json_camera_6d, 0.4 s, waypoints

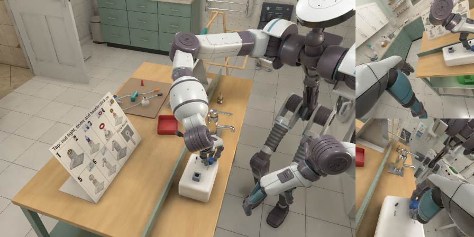R 139 177 1193, 1 76 65, 69 -48 55, 26, tips 21 35 152, 34 81 154, 8 81 154. L 289 269 872, 0 79 62, 98 -11 14, 119, tips 22 14 152, 30 -130 154, 6 -130 154. Base. Camera 985, 0 -78 -62
{"right": {"position": [0.139, 0.177, 1.193], "rotation": [-0.725, -0.442, 0.528, 0.688, -0.477, 0.547], "gripper": 0.026, "thumb": [0.021, 0.035, 0.152], "index": [0.034, 0.081, 0.154], "middle": [0.008, 0.081, 0.154]}, "left": {"position": [0.289, 0.269, 0.872], "rotation": [-0.176, -0.610, 0.773, 0.984, -0.108, 0.140], "gripper": 0.119, "thumb": [0.022, 0.014, 0.152], "index": [0.030, -0.130, 0.154], "middle": [0.006, -0.130, 0.154]}, "base": [0.000, 0.000, 0.000]}

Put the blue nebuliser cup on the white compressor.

{"right": {"position": [0.139, 0.174, 1.192], "rotation": [-0.726, -0.441, 0.528, 0.688, -0.476, 0.548], "gripper": 0.038, "thumb": [0.021, 0.028, 0.152], "index": [0.034, 0.087, 0.154], "middle": [0.009, 0.088, 0.154]}, "left": {"position": [0.289, 0.270, 0.872], "rotation": [-0.176, -0.610, 0.773, 0.984, -0.108, 0.139], "gripper": 0.119, "thumb": [0.022, 0.014, 0.152], "index": [0.030, -0.130, 0.154], "middle": [0.006, -0.130, 0.154]}, "base": [0.000, 0.000, 0.000]}
